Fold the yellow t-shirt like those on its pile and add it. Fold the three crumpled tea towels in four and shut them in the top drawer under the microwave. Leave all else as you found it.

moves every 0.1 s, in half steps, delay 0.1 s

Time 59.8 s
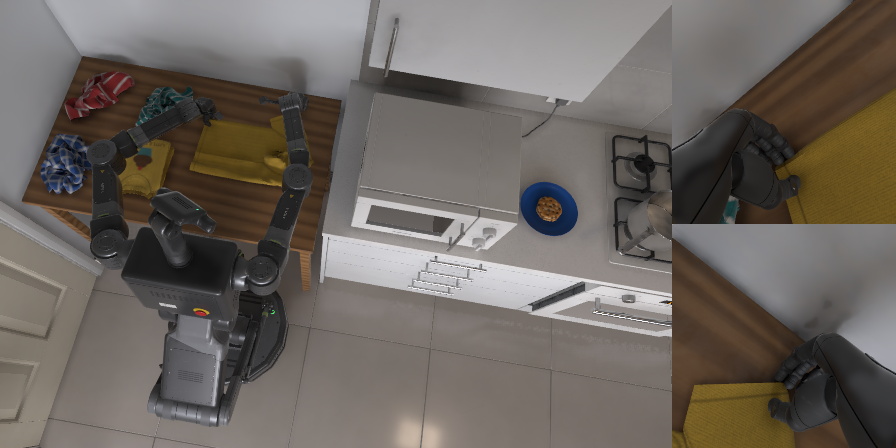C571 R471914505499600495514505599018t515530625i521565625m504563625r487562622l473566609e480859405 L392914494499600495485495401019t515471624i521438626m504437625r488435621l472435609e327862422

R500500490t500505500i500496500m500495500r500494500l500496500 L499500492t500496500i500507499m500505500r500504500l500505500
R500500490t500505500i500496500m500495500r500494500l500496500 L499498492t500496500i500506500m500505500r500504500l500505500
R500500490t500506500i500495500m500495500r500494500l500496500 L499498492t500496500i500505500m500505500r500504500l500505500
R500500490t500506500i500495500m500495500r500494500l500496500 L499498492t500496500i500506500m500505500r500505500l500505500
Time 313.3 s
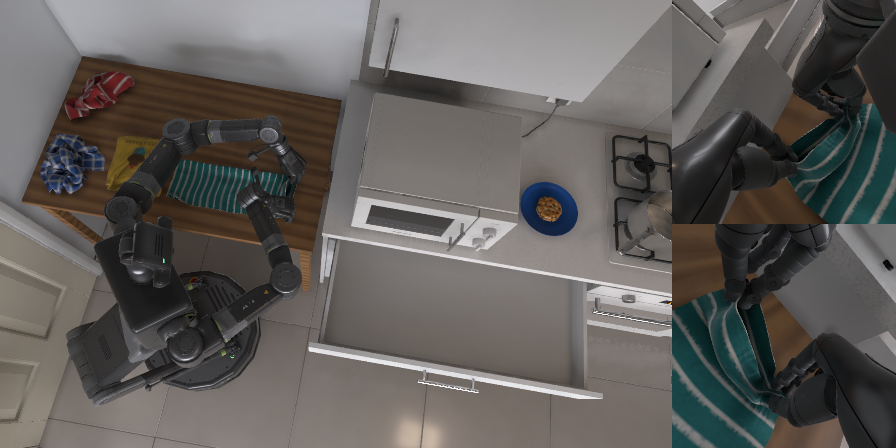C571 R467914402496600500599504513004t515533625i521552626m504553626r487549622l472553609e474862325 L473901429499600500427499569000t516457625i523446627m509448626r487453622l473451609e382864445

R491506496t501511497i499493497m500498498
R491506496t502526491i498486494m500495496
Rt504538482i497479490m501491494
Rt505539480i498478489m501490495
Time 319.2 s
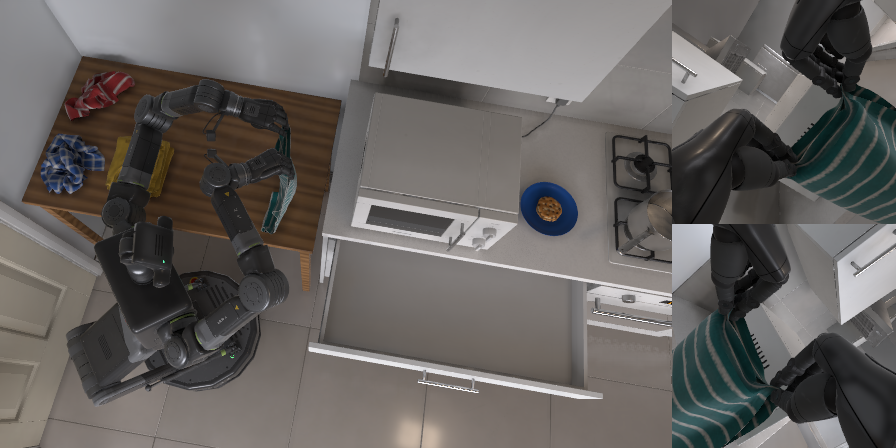C571 R474812395556582511564448557000t516540624i523553626m503546624r487547622l472549609e465798305 L469812425557582510421551533000t515456625i522446627m503450626r487453622l473451609e368836449

R512438487503492490500 L500438493504490488500e509468491
R512440487503492490500 L502440494504490488500e509470491
R512440487504492488500 L503442492503490490500e511468488
R514440488504494488500 L501442491503490490500
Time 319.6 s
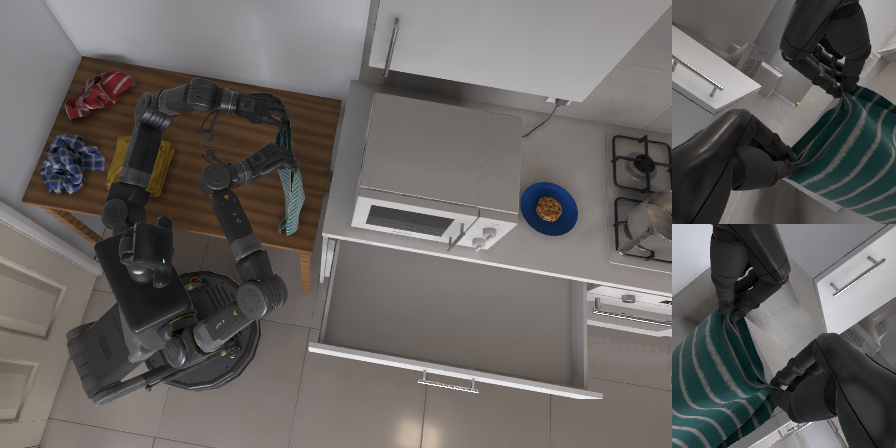C571 R476800394562577516556443560000t516540624i523553626m503546624r487547622l472549609e464796301 L470799424562577514423557529000t515456625i522446627m503450626r487453622l473451609e370830447

R515446486503494490500 L501444491504492491500
R512446487503494490500 L503446492504492491500
R512448487503494490500 L505450494504492491500
R514450488501494491500 L503450492503492490500
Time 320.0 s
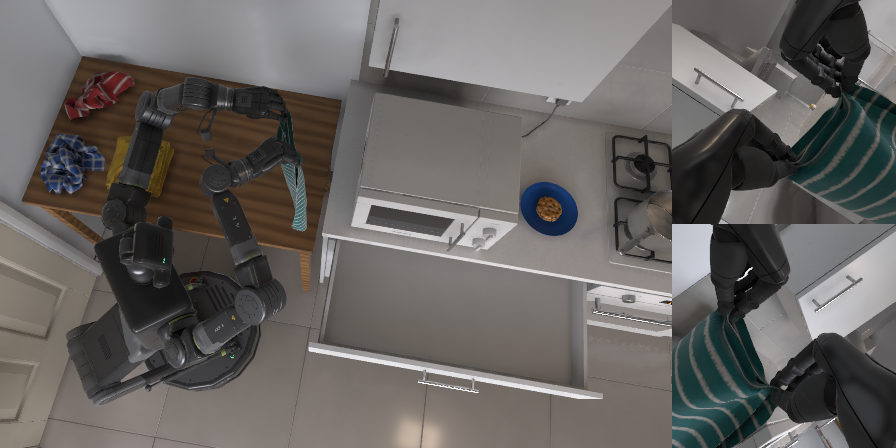C571 R479789392566572520549438561000t516540624i523553626m503546624r487547622l472549609e464794297 L470789422566572519425561527000t515456625i522446627m503450626r487453622l473451609e373825445

R514454488501494491500 L503452492503492490500
R514456488501496491500 L503456492503492492500
R512458487501496491500 L505460494503492492500
R511462488503496492500 L504462495503494492500
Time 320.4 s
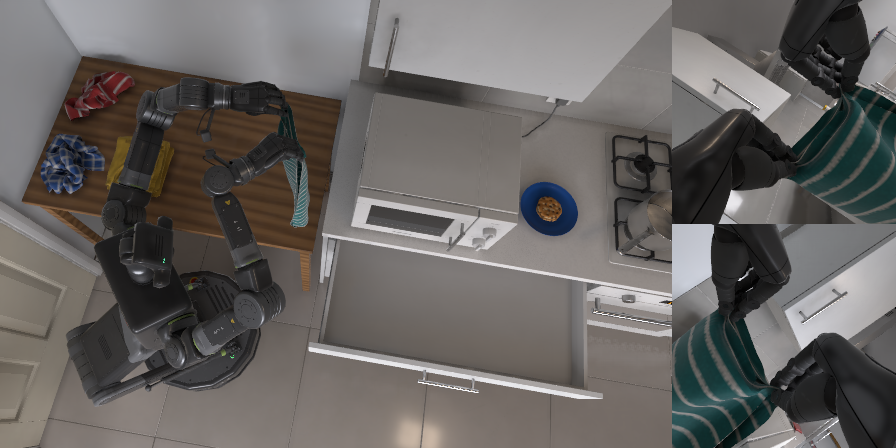C571 R481780391570568524543434562000t516540624i523553626m503546624r487547622l472549609e464793295 L471779420569568523428565524000t515456625i522446627m503450626r487453622l473451609e375820442

R511466488502496494500 L504466495502494494500
R510470490501496496500 L502468497502494494500
R509480491 L501480496
R506492492501500498500
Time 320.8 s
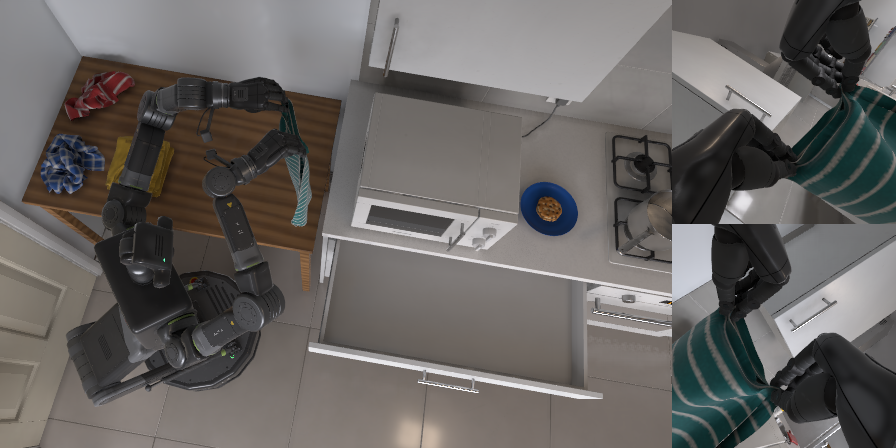C571 R482773390571565527538432563000t516540624i523553626m503546624r487547622l472549609e463792294 L472773419572565526430568523000t515456625i522446627m503450626r487453622l473451609e377817440

hold
hold
hold
hold
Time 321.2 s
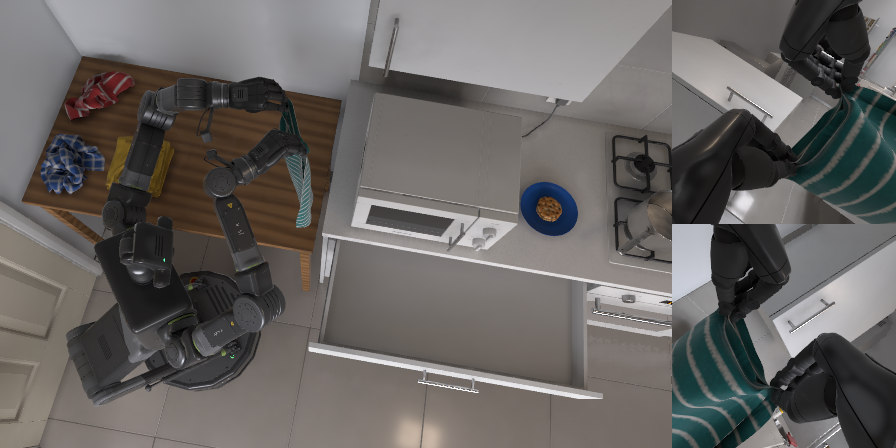C571 R483773390571564528537432563000t516540624i523553626m503546624r487547622l472549609e464792294 L472773419572564526431568523000t515456625i522446627m503450626r487453622l473451609e378816440

hold
hold
hold
hold
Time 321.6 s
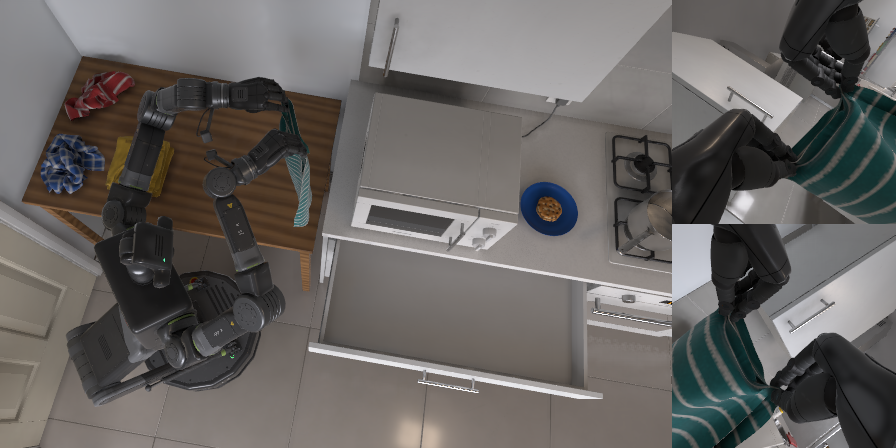C571 R483773390571564528537432563000t516540624i523553626m503546624r487547622l472549609e464792294 L472773419572564526431568523000t515456625i522446627m503450626r487453622l473451609e378816440

hold
hold
hold
hold
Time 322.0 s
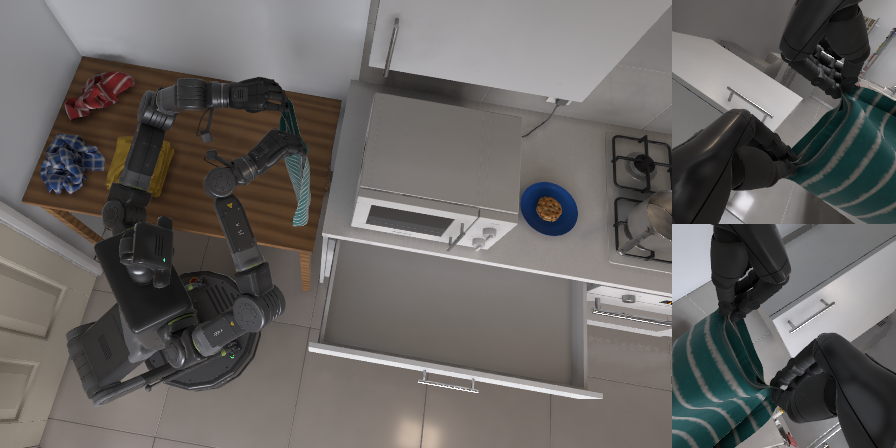C571 R483773390571564528537432563000t516541624i523553626m503546624r487547622l472549609e464792294 L472773419572564526431568523000t515456625i522446627m503450626r487453622l473451609e378816440

hold
hold
hold
hold
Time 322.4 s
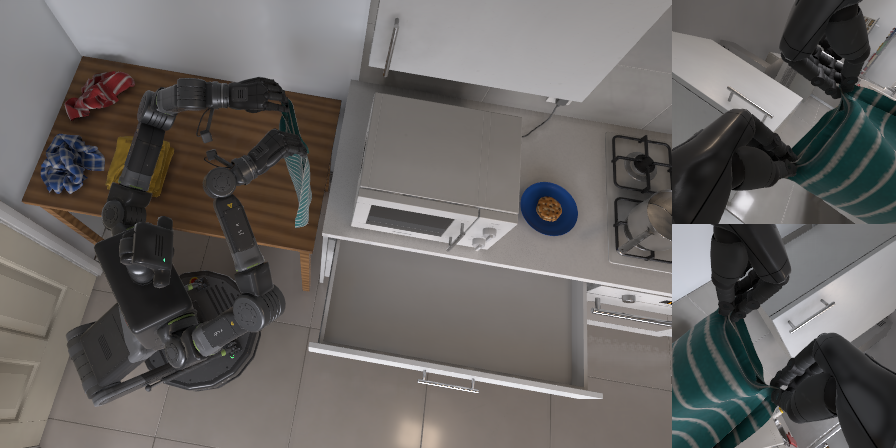C571 R483773390571564528537432563000t516541624i523553626m503546624r487547622l472549609e464792294 L472773419572564526431568523000t515456625i522446627m503450626r487453622l473451609e378816440

hold
hold
hold
hold
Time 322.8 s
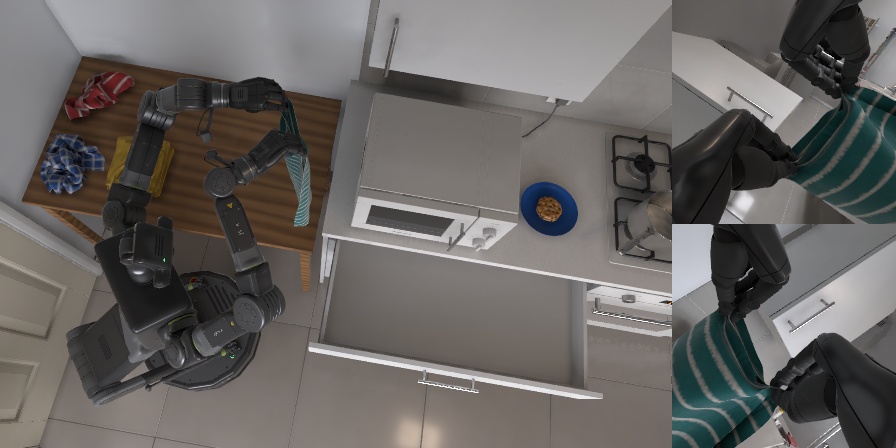C571 R483773390571564528537432563000t516541624i523553626m503546624r487547622l472549609e464792294 L472773419572564526431568523000t515456625i522446627m503450626r487453622l473451609e378816440

hold
hold
hold
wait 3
B499498497
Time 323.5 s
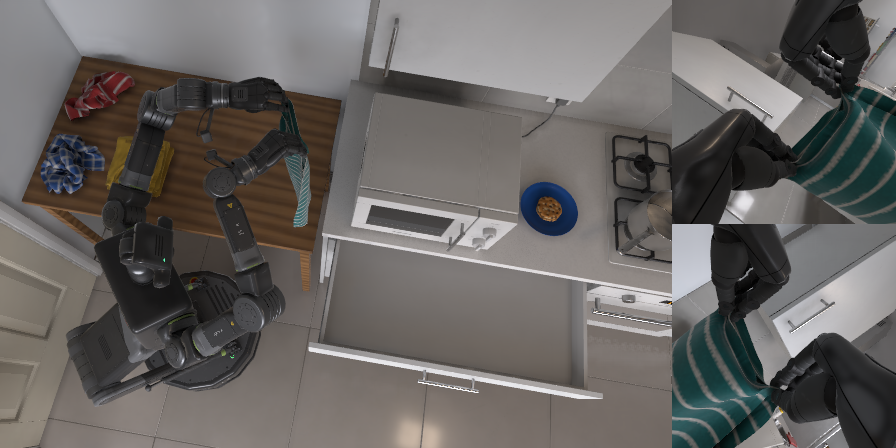C571 R483773390571564528537432563000t516541624i523553626m503546624r487547622l472549609e464792294 L472773419572564526431568523000t515456625i522446627m503450626r487453622l473451609e378816440

B493490485
L500498500 B484479467
B475468450
B471462441
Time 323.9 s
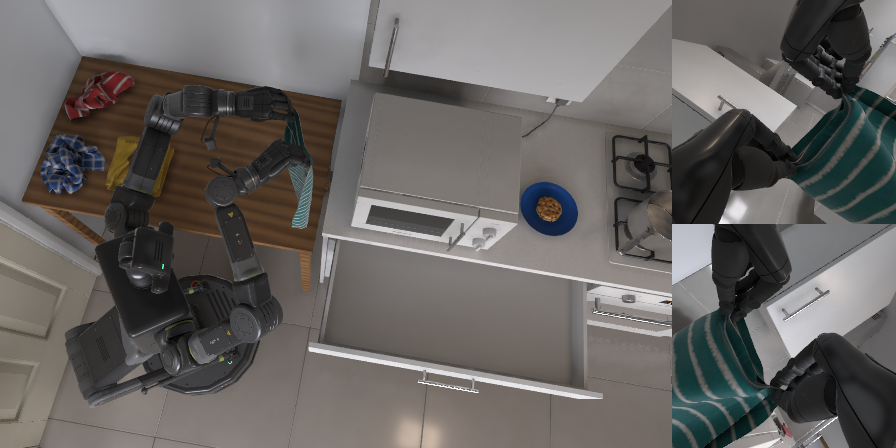C571 R487774379573564523541432561000t516541624i523553626m503546624r487547622l472549609e462792285 L478773408573565521432568527000t515456625i522446627m503450626r487453622l473451609e382816434

B471462441
B475468450
B483479466
B495491484
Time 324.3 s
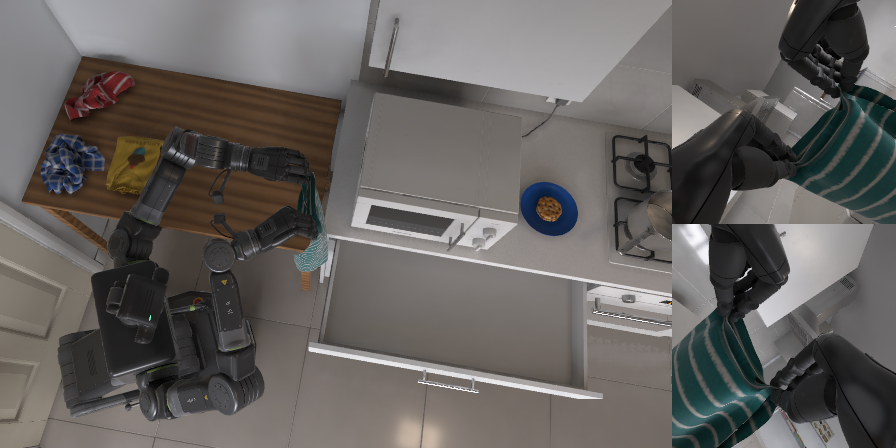C571 R492772336576564512550431552000t516541624i523553626m503546624r487547622l472549609e453792251 L488772366576564511437568538000t515456625i522446627m503450626r487453622l473451609e399816412

B508498489
B522498480
B535494464
B546489451
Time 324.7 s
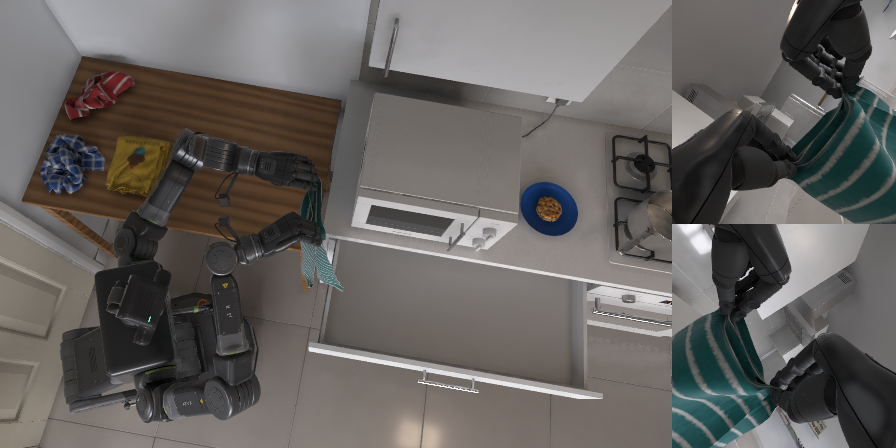C571 R497772334577564507552431551000t516541624i523553627m503546624r487547622l472549609e454792245 L495772364577564506440569540000t515456625i522446627m503450626r487453622l473451609e408816408

B552487444
B553487442
B550488446
B542490455
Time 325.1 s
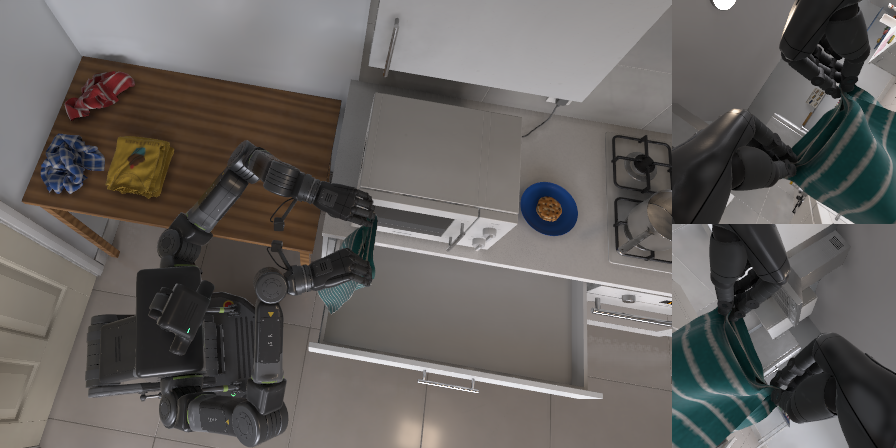C571 R528774310576565495560432541000t516541624i523553627m503546624r487547622l472549609e467792232 L530773341576565494446568550000t515456625i522446627m503450626r487453622l473451609e446816401

B531493466
B517496481
hold
hold
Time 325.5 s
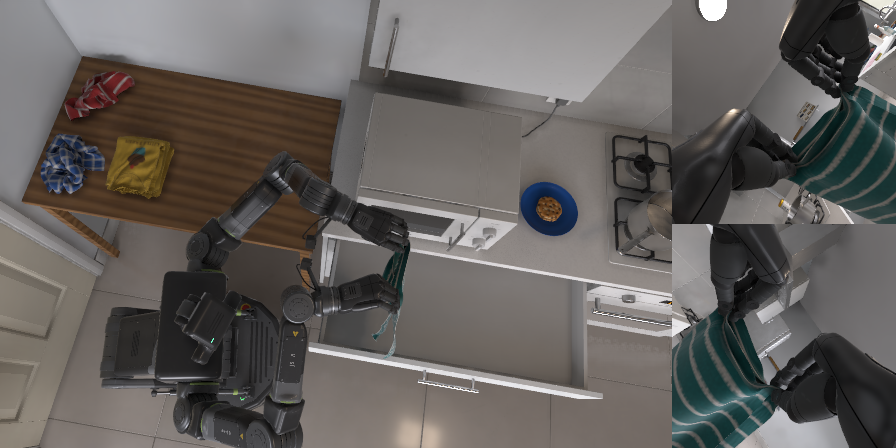C571 R540773298576565489564432536000t516541624i523553627m503546624r487547622l472549609e474792223 L545773328575565488450568554000t515456625i522446627m503450626r487453622l473451609e471816393

hold
hold
hold
hold
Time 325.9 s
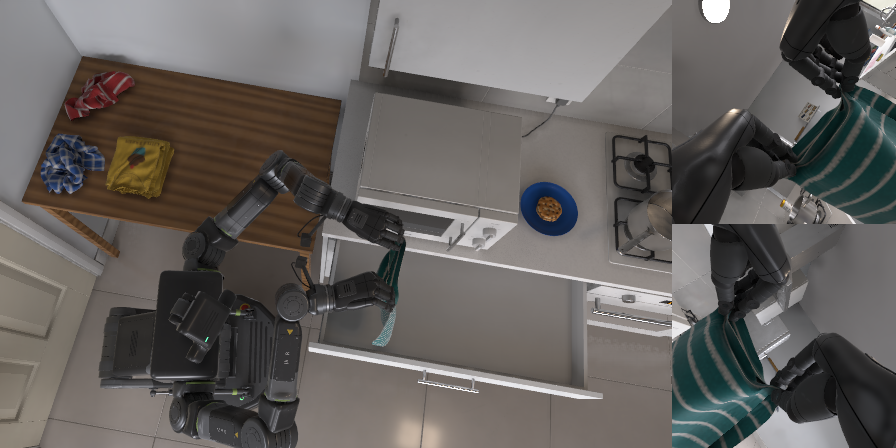C571 R538773299576564489563431536000t516541624i523553627m503546624r487547622l472549609e474792224 L542772329576564488451568554000t515456625i522446627m503450626r487453622l473451609e471816393

hold
hold
hold
hold
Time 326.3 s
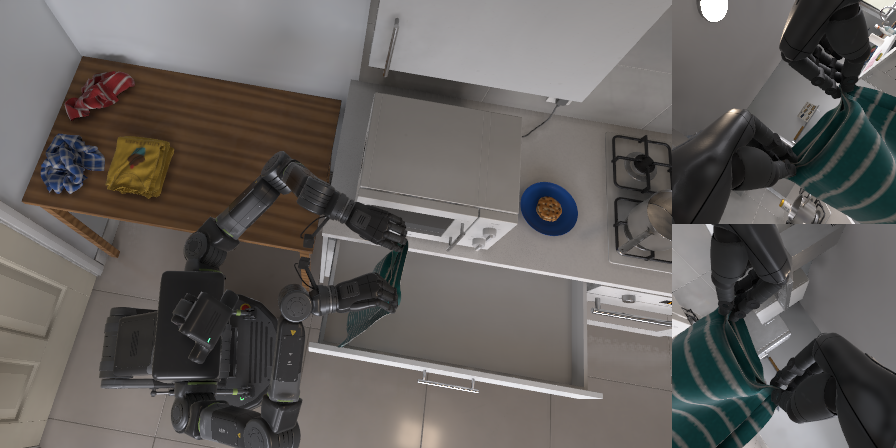C571 R539773298576564489563432536000t516541624i523553627m503546624r487547622l472549609e475792224 L543773329576564488451568554000t515456625i522446627m503450626r487453622l473451609e471816393

R500498497500500500500 L500498497500500500500
hold
hold
hold
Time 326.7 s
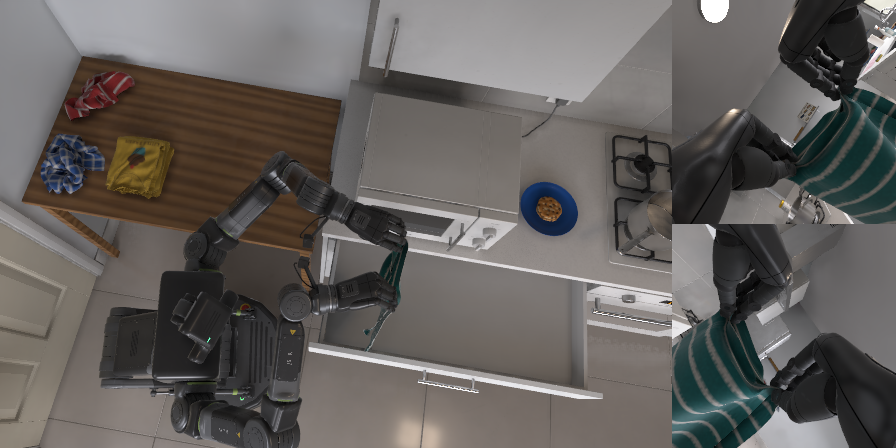C571 R539773299576564489563432537000t516541624i523553626m503546624r487547622l472549609e475792224 L543773328576564487451568554000t515456625i522446627m503450626r487453622l473451609e471816393

hold
hold
hold
R490506500 L490506507
